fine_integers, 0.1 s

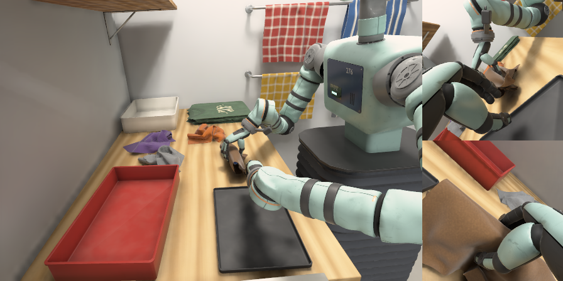R 446 -43 823, 11 14 -98, 99 -3 11, 17, tips 13 23 104, 17 53 105, 3 52 105. L 412 131 842, 3 -50 -86, -4 86 -50, 24, tips 12 -21 104, 18 -58 105, 4 -58 105. Base. Camera 551 714 1258, -4 -90 -43, -100 7 -5
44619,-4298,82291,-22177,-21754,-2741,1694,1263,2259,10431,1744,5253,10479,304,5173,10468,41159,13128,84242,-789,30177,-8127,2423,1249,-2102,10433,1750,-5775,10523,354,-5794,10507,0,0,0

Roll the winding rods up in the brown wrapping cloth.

45756,-4291,81636,-22362,-21532,-2189,190,1346,3668,10011,1707,4356,10210,331,4752,10308,41146,13122,84252,-787,30176,-8132,2427,1324,-2077,10403,1715,-5801,10507,357,-5799,10503,-8,8,1
